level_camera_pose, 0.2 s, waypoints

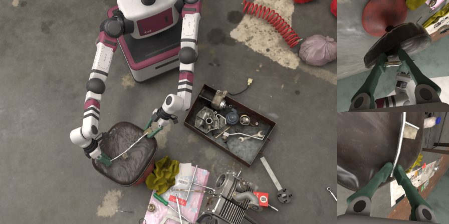R -417 1830 475, 46 81 -36, 35 -54 -77, 6. L -226 1844 623, -62 63 -47, 47 -19 -86, 27. Camera 2072, -7 93 37, 100 7 0
R396957369546581464535446423006 L443961406438563453547481414027

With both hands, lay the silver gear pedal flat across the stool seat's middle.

R396957369545581464535446424000 L444961406439563452548481414043
